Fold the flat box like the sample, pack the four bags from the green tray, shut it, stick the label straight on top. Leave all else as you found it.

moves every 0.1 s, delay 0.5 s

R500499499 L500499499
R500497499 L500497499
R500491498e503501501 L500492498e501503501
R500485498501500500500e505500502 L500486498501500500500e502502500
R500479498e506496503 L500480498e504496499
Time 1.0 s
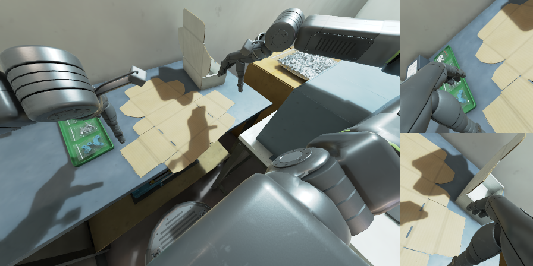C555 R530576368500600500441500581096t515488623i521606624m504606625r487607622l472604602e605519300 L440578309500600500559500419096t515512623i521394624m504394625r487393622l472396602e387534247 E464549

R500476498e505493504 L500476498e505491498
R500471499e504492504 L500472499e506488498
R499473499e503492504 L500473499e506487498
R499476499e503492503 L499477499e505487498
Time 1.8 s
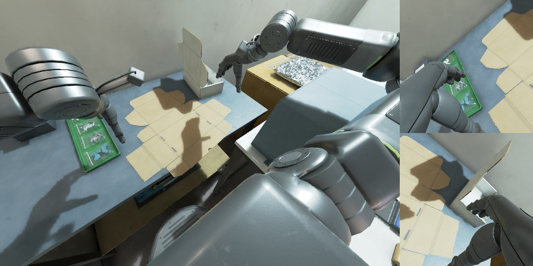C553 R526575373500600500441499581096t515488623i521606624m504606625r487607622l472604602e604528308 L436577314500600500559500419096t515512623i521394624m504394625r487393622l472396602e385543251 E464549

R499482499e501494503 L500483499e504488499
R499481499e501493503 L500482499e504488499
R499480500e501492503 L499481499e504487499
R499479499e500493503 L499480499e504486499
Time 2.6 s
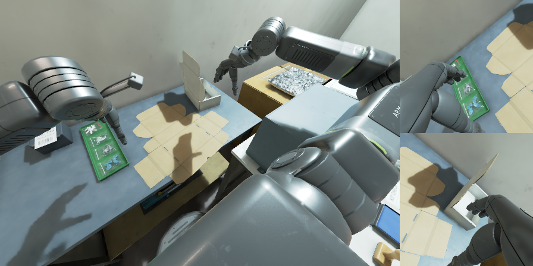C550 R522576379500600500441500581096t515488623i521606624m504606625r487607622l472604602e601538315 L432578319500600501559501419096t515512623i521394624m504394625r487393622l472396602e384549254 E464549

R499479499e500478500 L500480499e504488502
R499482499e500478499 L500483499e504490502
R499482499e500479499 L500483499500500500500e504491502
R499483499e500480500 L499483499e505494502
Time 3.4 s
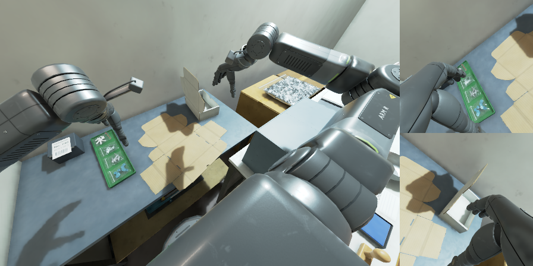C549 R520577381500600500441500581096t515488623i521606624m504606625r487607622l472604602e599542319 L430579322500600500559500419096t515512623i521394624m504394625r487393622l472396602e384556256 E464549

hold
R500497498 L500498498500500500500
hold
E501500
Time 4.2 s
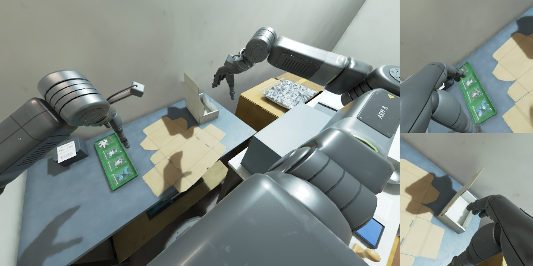C549 R520580382500600500441500581096t515488623i521606624m504606625r487607622l472604602e599544319 L430581322500600500559500419096t515512623i521394624m504394625r487393622l472396602e385562257 E464549

E611503
E598502
E568501
hold
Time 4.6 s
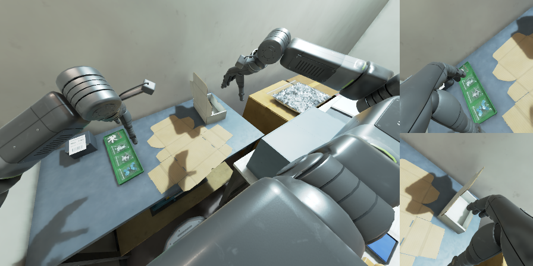C549 R543580376500600500454500589096t515488623i521606624m504606625r487607622l472604602e611543302 L444581331500600500546500411096t515512623i521394624m504394625r487393622l472396602e391562273 E472549

hold
hold
hold
hold
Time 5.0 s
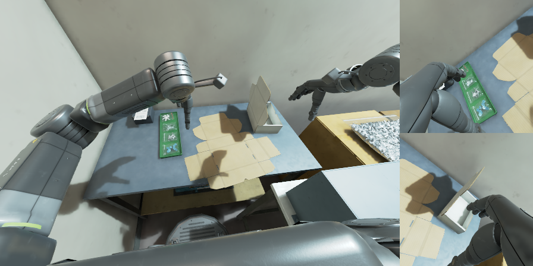C550 R598579343500600500495500600096t515488623i521606624m504606625r487607622l472604602e630543247 L490581343500600500505500400096t515512623i521394624m504394625r487393622l472396602e417561312 E497550

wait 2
B495500500
B483502501
B468503502
B456504503
B449505503
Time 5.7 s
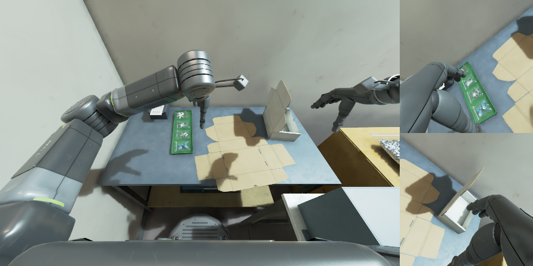C550 R604579337500600500500500600096t515488623i521606624m504606625r487607622l472604602e631543240 L496581343500600500500500400096t515512623i521394624m504394625r487393622l472396602e422561316 E500550

B448505503
L499500502 B452504503
B462503503
B475502502
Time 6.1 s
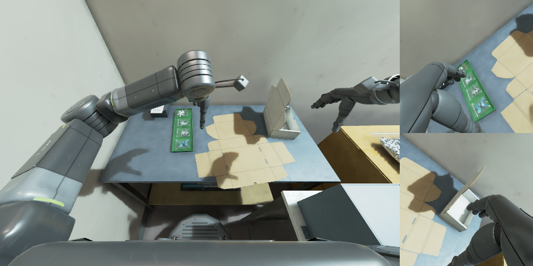C550 R603580336500600499500501600096t515488623i521606624m504606625r487607622l472604602e630544237 L496582342500600499500499400096t515512623i521394624m504394625r487393622l472396602e421561313 E500550

hold
hold
hold
hold
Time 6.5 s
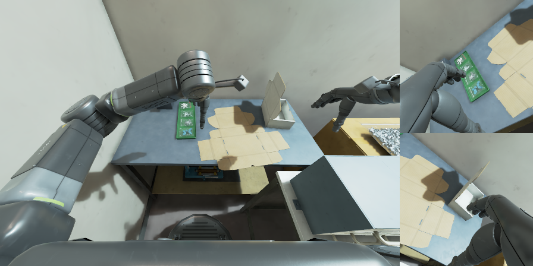C549 R604579338500600501500499600096t515488623i521606624m504606625r487607622l472604602e631543241 L496580344500600501500501400096t515512623i521394624m504394625r487393622l472396602e422561317 E500550

hold
hold
hold
hold
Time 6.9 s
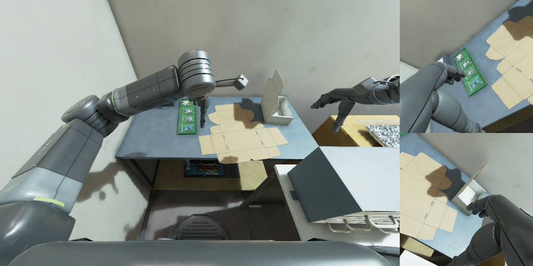C550 R604580338500600500500500600096t515488623i521606624m504606625r487607622l472604602e631543241 L496581344500600500500500400096t515512623i521394624m504394625r487393622l472396602e422562317 E500550

hold
hold
hold
R499498499
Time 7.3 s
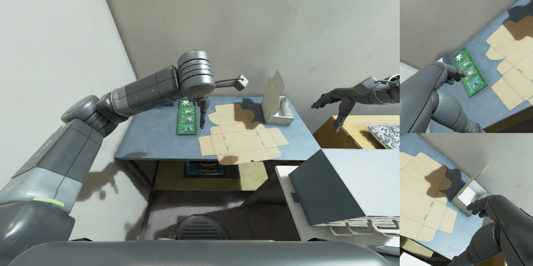C550 R604579337500600500500500600096t515488623i521606624m504606625r487607622l472604602e631543240 L496581343500600500500500400096t515512623i521394624m504394625r487393622l472396602e422561316 E500550

R500496500501500500500
R504494503503501499500
R508491507505501499500
R511488511507501499500e501517503
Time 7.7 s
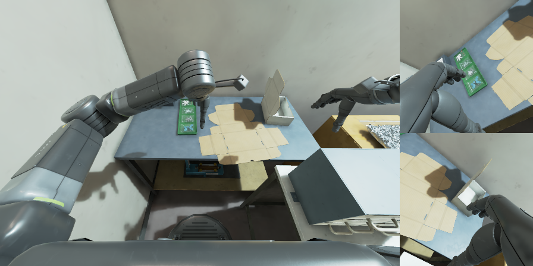C550 R604579337500600500500500600096t515488623i521606624m504606625r487607622l472604602e631543240 L496581343500600500500500400096t515512623i521394624m504394625r487393622l472396602e422561316 E500550

R514485514508502499500e500522505
R517482516510503499500e500525508
R519480518511503498500e499526510
R520479520512503498500e497530514
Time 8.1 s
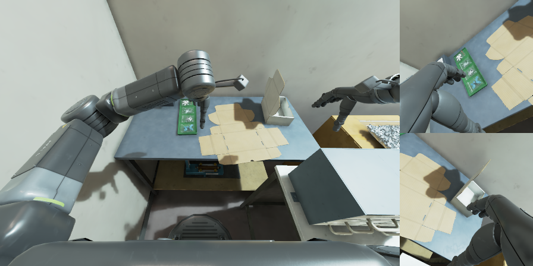C550 R605578338501600503501497600096t515488623i521606624m504606625r487607622l472604602e631545240 L496581343500600500500500400096t515512623i521394624m504394625r487393622l472396602e422561316 E500550

R520476522512504498500e495528520
R520475524512504498500e492528526
R517475526512504497500e489528532
R513473528512504497500e486524537
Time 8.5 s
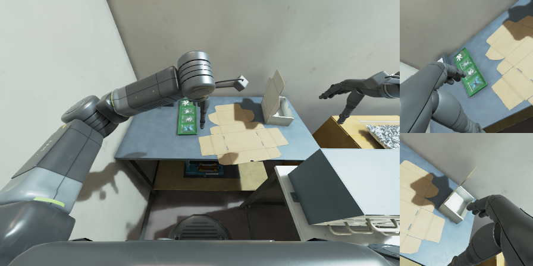C550 R612572345502599515504485599096t515488623i521606624m504606625r487607622l472604602e631555243 L496581343500600500500500400096t515512623i521394624m504394625r487393622l472396602e422562316 E500550

R509470530511504497500e483519542
R503467531510503497500e479513547
R497463532510502497500e476506550
R490459533509502497500e472500551
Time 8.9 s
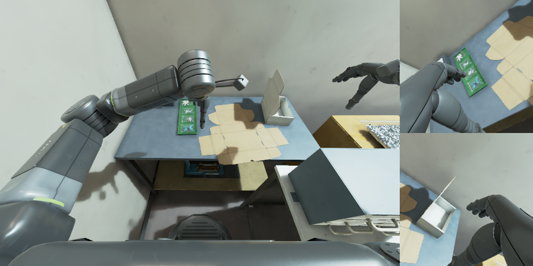C550 R621563355506595532508468594096t515488623i521606624m504606625r487607622l472604602e627567254 L496581343500600500500500400096t515512623i521394624m504394625r487393622l472396602e421561316 E500550

R484455532508501496500e469492551
R477451530507500495500e467482550
R472448526506500495500e465476546
R468448523504502497500e463469543
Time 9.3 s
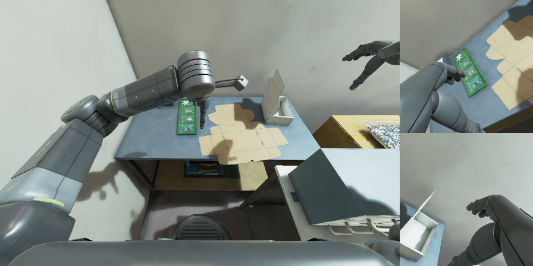C550 R625550369511589545511454588096t515488623i521606624m504606625r487607622l472604602e619573273 L496581343500600500500500400096t515512623i521394624m504394625r487393622l472396602e421561316 E500550

R465453522501505500500e460465539
R463461520498509505500e456465534
R461468516497512509500e455463529
R461473511496514511500e458465522
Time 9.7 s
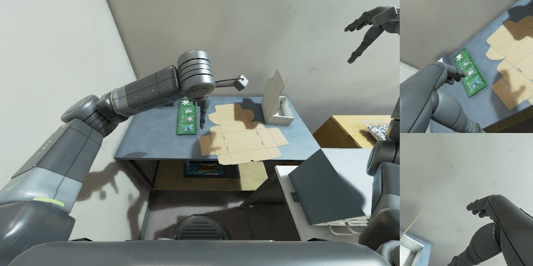C550 R618531383516583554509445583096t515488623i521606624m504606625r487607622l472604602e605566293 L496581343500600500500500400096t515512623i521394624m504394625r487393622l472396602e422561316 E500550

R463476506496515510500e462467515
R465475501497514508500e465467511
R469478497498513506500e469473507
R473480495499511504500e473476505
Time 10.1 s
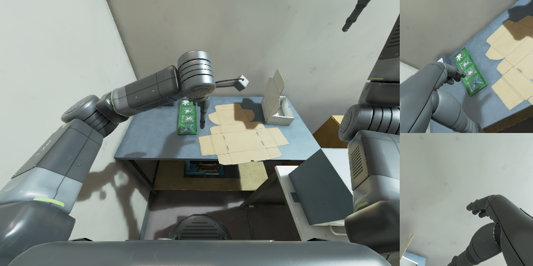C550 R604514392517584552518446582096t515488623i521606624m504606625r487607622l472604602e588551308 L496581343500600500500500400096t515512623i521394624m504394625r487393622l472396602e422561316 E500550

R478483495499509502500
R483487495500507502500
R490491496500504501500
hold
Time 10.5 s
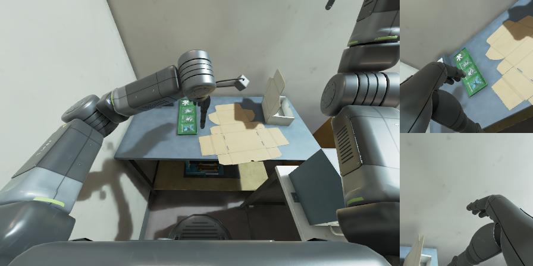C550 R590504394515589544542454578096t515488623i521606624m504606625r487607622l472604602e574537313 L496581342500600500500500400096t515512623i521394624m504394625r487393622l472396602e422561316 E500550

R499498498
R499499499500500500500
R499499499
hold
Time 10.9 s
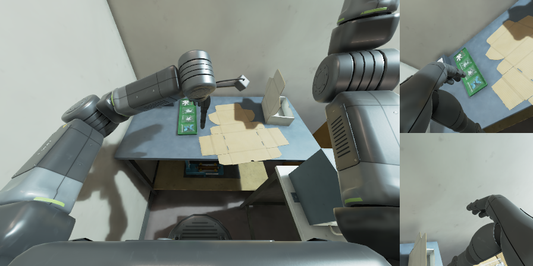C550 R582498393517590541553457573096t515488623i521606624m504606625r487607622l472604602e567531314 L496581343500600500500500400096t515512623i521394624m504394625r487393622l472396602e423561316 E500550

hold
hold
R498498497
R498498496
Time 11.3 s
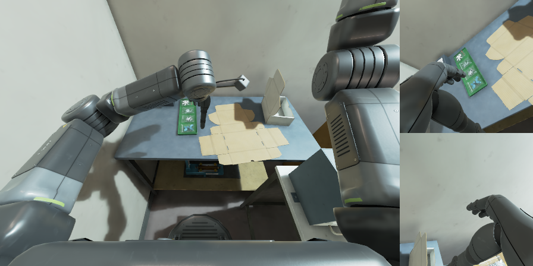C550 R581498393517590541553457573096t515488623i521606624m504606625r487607622l472604602e567531313 L496581343500600500500500400096t515512623i521394624m504394625r487393622l472396602e422561316 E500550

hold
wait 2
R492517492504497502500t500502500i500499500r500497500l500498501 L507508498499506496500t500497501i500501500m500501500r500502500l500501501e491501498
R484536486508494503500t500501500m500499500r500499500l500499500 L514518498498512492500t500499500r500501500e486507496
R481549482509493504500t500504501i500496501m500495500r500495500l500497502 L518524498497515490500t500497501i500502501m500502500r500503500l500502501e486515495
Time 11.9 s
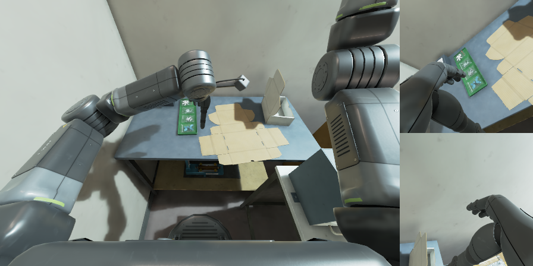C550 R581497392517590541553457573096t515488623i521606624m504606625r487607622l472604602e567531314 L496581343500600500500500400096t515512623i521394624m504394625r487393622l472396602e422561316 E500550

R480550481509492505500t500505501i500495501r500495500 L519525498497516489500t500490502i500506502m500505500r500504500l500503502
R480550480509492505500t500506501i500494501m500495500 L519525497497516488500t500497501i500504501m500504500l500501501
R480551479510492505500t500505501i500497501m500499500r500495500l500498501 L519524497497516488500t500496501i500503501m500500501r500504500l500503502
R480552480510492505500t500514502i500494501m500497500r500496500l500496502 L519524497498516488500t500502499i500499499m500501500r500501500l501500500
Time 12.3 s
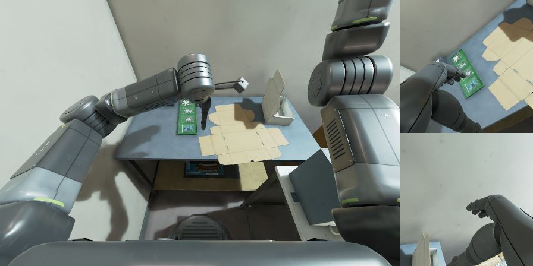C550 R578505390514588546551454572096t515490623i521604624m504606625r488605622l472603603e569544315 L500585342505600498491499400096t515510624i521396624m504394625r488395622l472397603e420563315 E500550

R480551480509492505500t500503500i500497500m500496500l500498501 L518524498500515487500t500499500i500501500r500504500l500504502
R481551480509492504500t500502499m500495500r500496500l500498501 L515524498502513486500t500489502i500506501m500505500
R481552480509492503500t500498499i500499499m500495500r500495500l500498501 L514523497504512485500t500498500i500503500m500502500r500503500l500502501
R483552479508493502500t500502499i500497499m500495500r500495500 L512523497506510484500t500499499i500503499m500505500r500504500l500503501
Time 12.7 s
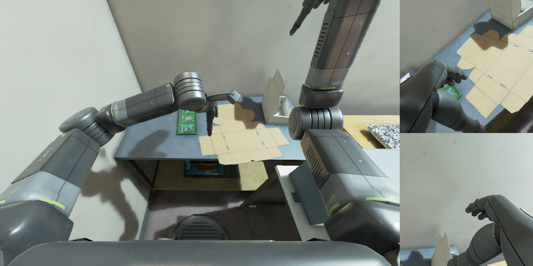C550 R569525383502581559546447571089t515495624i521599626m504601625r488599622l472601604e571572312 L509595341520598490468497405092t515505625i521400626m504398625r488399622l472399604e416572312 E500550

R485551479508493501500t500504500i500496500m500495500r500495500l501496502 L512523498507509484500i500501499m500504500r500505500l500504502
R486551479508493501500t500505500i500495500m500495500r500496500 L509523498508508484500t500499499i500503500m500505500r500505500l500502501
R488552478507493500500t500505500i500494500m500495500r500496500l500496502 L506523498509506484500t500497500i500505500m500505500r500504500l500503501
R489552477506493499500t500504500m500495500r500496500l500496501 L501523499511503485500t500495500i500505500m500505500r500504500l501504501
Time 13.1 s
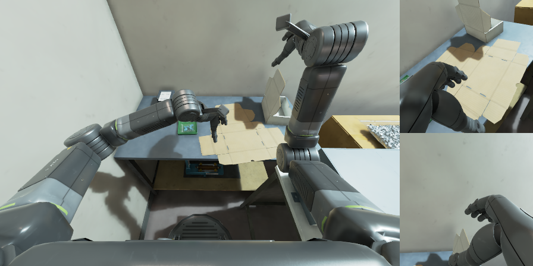C550 R561547376491571569542440568079t515501625i521595626m504596625r488594622l472597606e570600298 L516605341535593487450507414081t515499626i521404626m504401626r488403622l472403606e413584307 E500550

R491551477506494497500t500505500m500499500r500495500l500494502 L497523499512500485500t500495500i500504500m500505500r500504500
R492551477506494496500t500514499i500493500m500496499l500495501 L493523499513497486500i500505500m500505500r500504500l500504501
R493551476506495496500t500503500i500496500m500496500r500497500l500499500 L490523499514495487500t500496500i500505500m500505500r500505500l500504501
R494551475505495495500t500501500i500496500m500495500r500497500l499501499 L486523498515493489500t500496500i500504500m500505500r500504500l500504501
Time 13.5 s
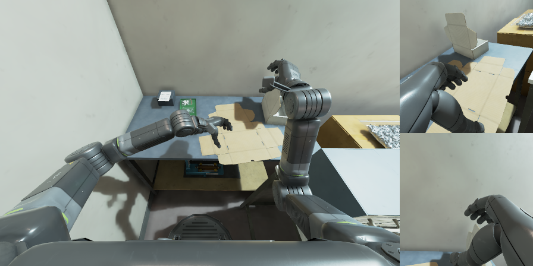C550 R556568368483563576536432564068t515506624i521589625m504589625r488588622l472593608e569621274 L521615340554584491444528422078t515500624i521407626m504407625r488408622l472406608e408596298 E500550

R496552475505495494500t500501500m500500501r500496500l499500498 L482524496515491491500t500496500i500505500m500505500r500505500l500504500
R497551475505495493500t500510499i500495500m500499500l499498498 L477525494514489494500t500496500i500505500m500505500r500504500l500504500
R498551474504496493500t500502500i500496500m500496500r500497500l500503498 L474525494514487496500t500496500i500505500m500505500r500504500l500504500
R498551474504496493500t500500501i500496500m500495500r500497500l500500499 L471525493514486498500t500496500i500504500m500504500r500504500l500503500
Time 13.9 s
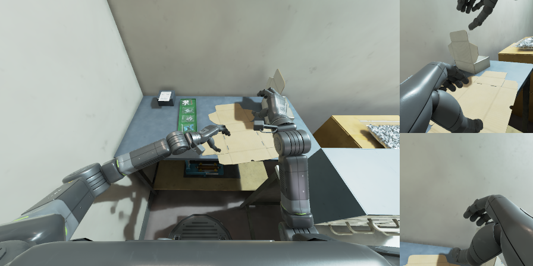C550 R552590359479557579527425561053t515516624i521582625m504585625r488583622l473583611e570630246 L520624341569572508454552428067t515495624i521414625m504413625r488413621l472412609e405608285 E500550

R498550475505496493500t500499500i500497500m500495500r500496500l500495500 L470525492513485499500t500496500i500504500m500504500r500504500l500504500
R498551476505495493500t500502500i500497500m500495500r500496500l500494500 L468525489512485500500t500496500i500504500m500504500r500503500
R498551476504495493500t500504500m500499500r500495500l500493500 L467524486512485502500t500496500i500504500m500504500r500504500l500504500
R498551476504496493500t501513498i500493499m500497499 L465521483511484505500t500496500i500503500m500503500l500503500
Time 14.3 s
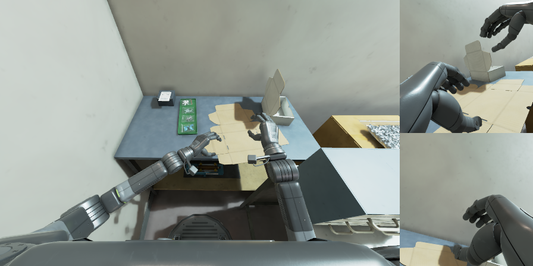C550 R551611348479554582516420557046t515520624i521578625m504582625r488579622l473582609e570629222 L511634341573560532470570436056t515490625i521419625m504419626r488419622l473417609e408623261 E500550

R498551476504496493500t500502500i500497500m500496500r500497500 L464520481509483506500t500495500i500504500m500504500r500504500l500504500
R498552476504496493500t500501500i500497500r500497500l500497500 L463520480508483507500t500495500
R498551477504496493500m500496501e493499497 L462520480509483507500t500495500i500504500m500504500r500504500l500504500
R499534484503497495500t500501500m500501500e494500500 L462520480509484507500t499495500
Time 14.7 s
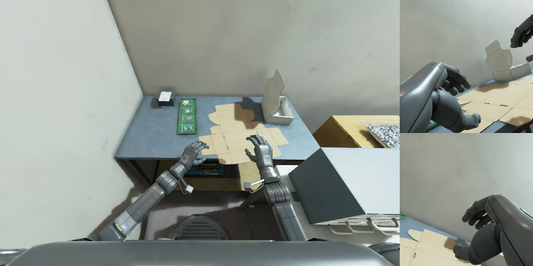C550 R550633338480550584504415552041t515519624i521575625m504576625r488575622l473577609e570625209 L497644337563552557483582445046t515485624i521424625m504424626r488423622l473421609e415630236 E500550

R499513495t500499500m500499500e498500500 L464519481508484507500t500494499i500504499m500502499
Rt500503500i500499500m500498500e501500500 L475514487505488505500t500499500i500501500m500501500
Rt500508498i500496499m500496499 L490506495502495502500t500499500
R500499501t499500500i500500501m500499500 L498500501t500501500
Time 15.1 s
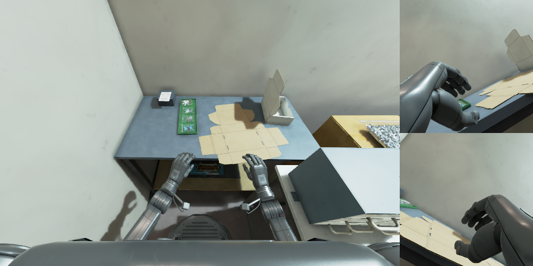C550 R550655328480547586492412547033t515524624i521571625m504572625r488570622l473573609e567624205 L480652329542548577487587453036t516480625i521428625m504428625r488427622l472426609e426629215 E500550

Ri500501501 Li500499500
hold
Rt500498501
hold
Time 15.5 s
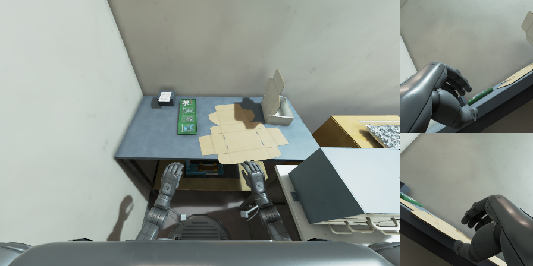C550 R550658326480546586490411545028t516526624i521569625m504570625r488570622l473573609e566625206 L469658324525544586487590458031t515476624i521431625m504430625r488429622l472427609e433627207 E500550

R500500502
R501501504 L500499502
hold
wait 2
R498507509505499501500t500501500i500499500m500499500l500499500 L499500501
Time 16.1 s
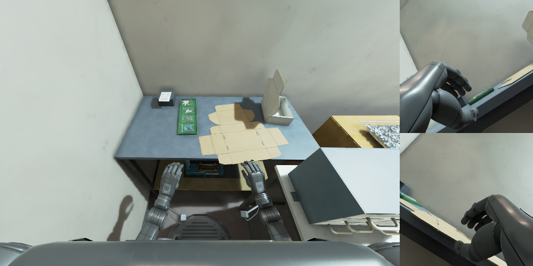C550 R550658326480547586490411545031t515524625i521570626m504570625r488570622l473573609e566625206 L469658324526544586487590458031t515476624i521430625m504430625r488429622l472427609e433627207 E500550

R497514517510498502500t500502500i500498500m500498500r500499500l500498500
R496514521509498502500
R496509521506498501500t500502500i500498500m500498500r500497500l500498500
R496505520503499500500m500498500
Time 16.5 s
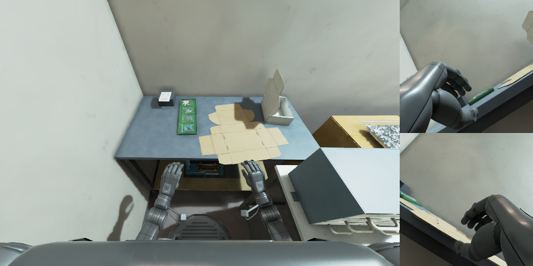C550 R550659327480547586490411545031t515524625i521570626m504570625r488570622l473573609e566625206 L469658324526544586487590458031t515476624i521430625m504430625r488429622l472427609e433627207 E500550

R496502518
R496500511500500500500
R498500505
hold
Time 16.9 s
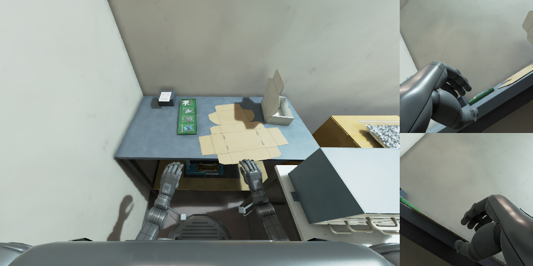C550 R549663333477536590491407535028t515526625i521568626m504568625r488569622l472571609e564629218 L469658324526544586488590458031t515476624i521430625m504430625r488429622l472427609e432627207 E500550

Rt500503500i500496500m500497500r500497500l500497500
Rt500506500i500493500m500495500r500495500l500495500
Rm500495500l500495500
Rt500506500i500493500m500495500r500495500l500495500
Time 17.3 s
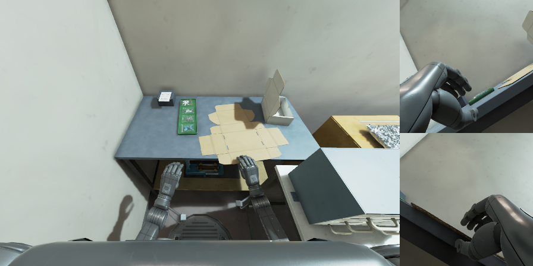C550 R547664339476534591491406533025t515526625i521567626m504567625r488567622l472570609e563630223 L469658324526544586487590458031t515476624i521430625m504430625r488429622l472427609e432627207 E500550

Rt500505500i500493500m500495500r500495500l500495500
Rt500505500i500493500m500495500r500495500l500495500
Rt500505500i500493499m500495500r500495500l500495500
Rt500506500m500495500r500495500l500495500
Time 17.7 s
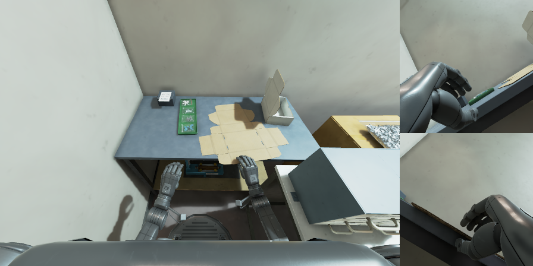C550 R547664339476534591491406533017t515530625i521562626m504563625r488563622l472566609e563630223 L469658324526544586487590458031t515476624i521430625m504430625r488429622l472427609e432627207 E500550

R498499500t500501499i500498499m500495500r500495500l500495500
R489499497500501500500t500507497i500495498m500499499r500493500l501493500
R479500493500502500500t502520492i499488495m500497497l501494500
R473500491500503500500t504531486i499484493m500495496
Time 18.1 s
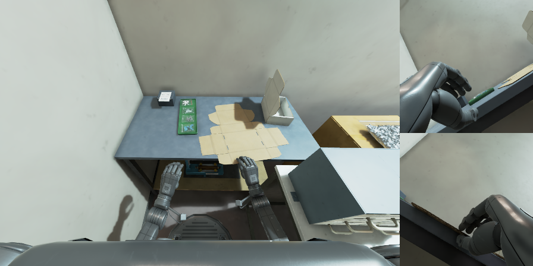C550 R547664339476534591491406533005t515536625i521555626m504557625r488558622l472560609e563630223 L469658324526544586487590458031t515476624i521430625m504430625r488429622l472427609e432627207 E500550

R473500490500503500500t504533484i498482492m500493497r501494497l500498500
R473500490499503500500r501493497
R474501488499503500500m500495498
R476501486499504500500r501494497
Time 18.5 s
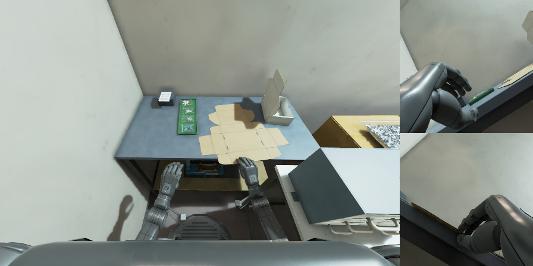C550 R545664338477534591491406533001t515537624i521553626m504553625r488551622l472553609e560631221 L469658324526544586487590458031t515476624i521430625m504430625r488429622l472427609e432627207 E500550

R478501483499504500500i496482491e483495484
R478501482499504500500e488494484
R479501481500504501500e490494485
R479501481499505501500e489494485
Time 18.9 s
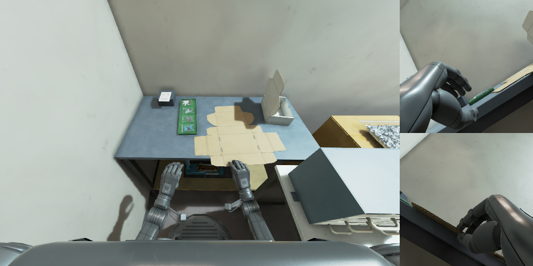C550 R534663334481534592493406533000t516539624i524551626m504552624r487550622l472550609e551630217 L469658324526544586488590458031t515476624i521430625m504430625r488429622l472427609e433627207 E500550

R481501482499505501500e490494486
R488501488
R496501496
hold
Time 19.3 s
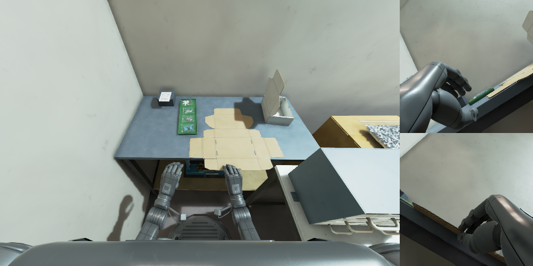C550 R525663327487534593494406534000t515539624i520552625m504552624r487551622l472550609e544628211 L469658324526544586488590458031t515476624i521430625m504430625r488429622l472427609e433627207 E500550

hold
R503501499499498500500 L509503501502500500500i500501500
R506501497499496500500e519500497 L517507501504500499500i501500500r500501500l500501500
R509501496499495501500 L522509501504499499500t500499500i500501500
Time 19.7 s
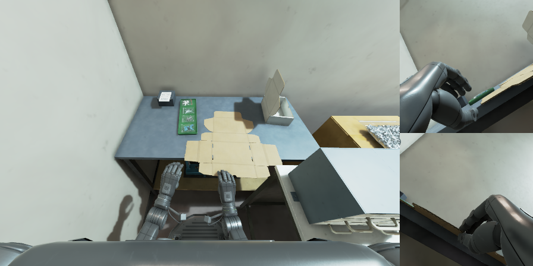C550 R519663321492534594496406534000t515539624i519552625m504552624r487551622l472550609e541627207 L470658324526544586488590458031t515476624i521430625m504430625r488429622l472427609e433627207 E500550

R510501496499495501500 L523509501504499499500t500501500
R509501496499495501500 L523508501504500499500t500496500i500502500m500502500
R508501496499495500500t504531485m501496498 L520508501503500499500t500499500i500501500m500501500
R505501498499496500500 L512505501e504502507
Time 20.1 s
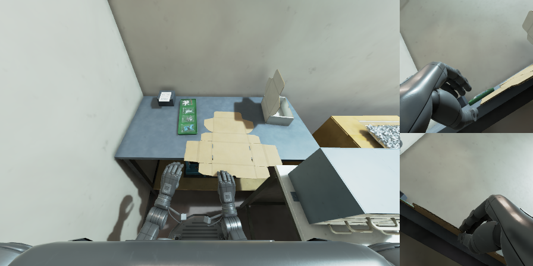C550 R519663320491534594495406534000t515539624i519552625m504552624r487551622l472550609e545627207 L472659324526542587488591459031t515476624i521430625m504430625r488429622l472427609e436627209 E500550

Le498501503
hold
hold
hold
